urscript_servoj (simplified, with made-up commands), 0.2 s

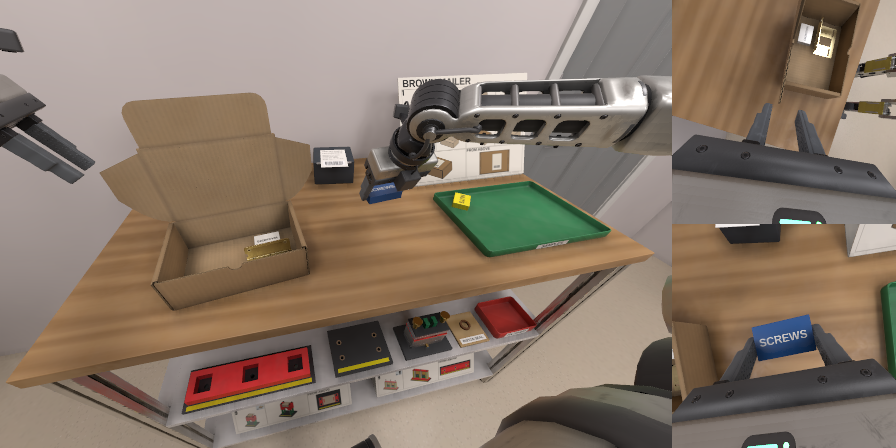R joints 117 65 -114 117 -105 69 58, 486 -290 959, 48 -4 -87, -7 -100 1, 74. L joints 100 28 -75 41 -72 103 -73, 583 209 1063, -2 -45 -89, -100 6 -1, 34. Torso joints 351. Base. Head -22 40. Camera 119 -32 1233, 71 -29 -64, -38 -93 0
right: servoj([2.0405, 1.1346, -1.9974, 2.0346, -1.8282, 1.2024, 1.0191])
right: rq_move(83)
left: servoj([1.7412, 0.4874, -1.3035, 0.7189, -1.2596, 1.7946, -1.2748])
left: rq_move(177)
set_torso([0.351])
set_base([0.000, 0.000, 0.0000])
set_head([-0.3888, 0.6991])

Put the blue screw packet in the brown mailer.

right: servoj([1.9955, 0.9379, -1.9412, 2.0185, -1.8296, 1.2274, 1.1985])
right: rq_move(106)
set_base([0.000, 0.000, 0.0003])
set_head([-0.3877, 0.6991])
